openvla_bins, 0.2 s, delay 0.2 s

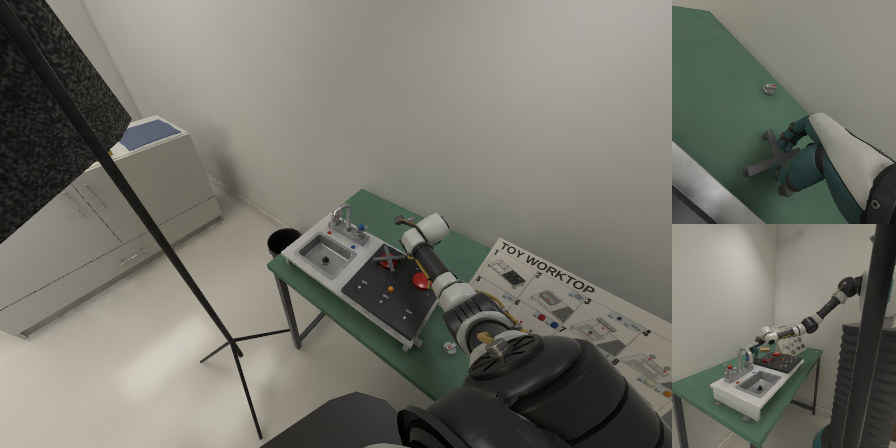R 309 83 942, 0 71 70, 46 -62 63, 24, tips 15 27 124, 23 66 125, 7 66 125, -10 40 60, -21 39 55. Base. Head -30 44. Camera 1569, 0 -72 -70

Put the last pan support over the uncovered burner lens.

125 125 92 128 136 136 25 128 128 128 128 128 128 128 128 128 128 128 128 128 128 128 128 128 128 128 128
